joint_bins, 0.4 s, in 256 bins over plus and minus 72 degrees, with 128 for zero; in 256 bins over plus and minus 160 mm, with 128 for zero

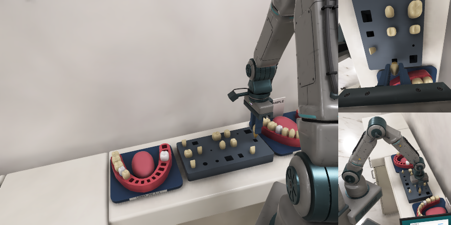R joints 62 27 7 122 -6 31 -97, 295 -352 91, 0 -1 -100, 73 -68 1, 19. Torso joints 532. Base. Camera 77 379 627, 54 -66 -52, -81 -58 -11

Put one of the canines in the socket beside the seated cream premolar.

110 116 128 133 131 135 156 0 128 128 128 128
